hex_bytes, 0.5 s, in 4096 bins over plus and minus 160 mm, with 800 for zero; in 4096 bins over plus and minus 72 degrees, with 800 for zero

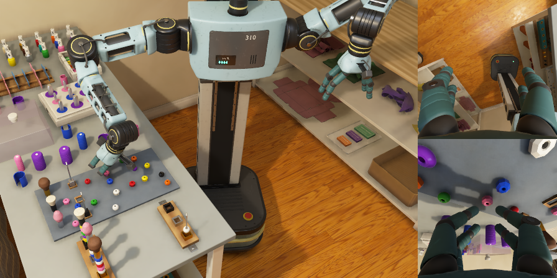R -320 1025 971, -45 87 23, -46 0 -89, 27, tips 18 -22 131, 19 21 131, -19 21 131, -19 -21 131. L 426 715 995, 0 100 0, -99 0 -10, 112, tips 19 66 131, 19 -66 131, -19 -66 131, -19 66 131. Base. Camera 1076, 2 68 74, 100 -4 0

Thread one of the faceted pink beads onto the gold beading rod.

86E8078A6800800800DC98008508008007B58008007C980A80083780A800800800800800800000800800800800800800800800800800800800800800800
